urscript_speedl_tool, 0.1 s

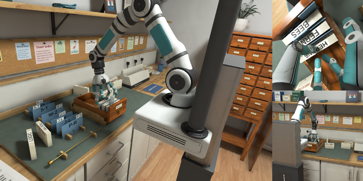R -152 469 953, 22 97 -14, -82 26 51, 23, tips 0 -21 145, 90 -29 145, 11 16 145, -11 16 145, -89 -29 145. Base. Camera 1410, 4 39 92, 99 -10 0

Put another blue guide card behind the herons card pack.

speedl(in_tool([0.121, 0.008, -0.044, -0.15, -0.06, -0.03]), a=5)
rq_move(211)
set_thumb([0.000, -0.010, 0.007])
set_index([0.071, -0.020, -0.040])
set_middle([0.016, 0.016, 0.010])
set_ring([-0.016, 0.017, 0.010])
set_little([-0.071, -0.025, -0.041])
set_base([0.000, 0.000, 0.00])
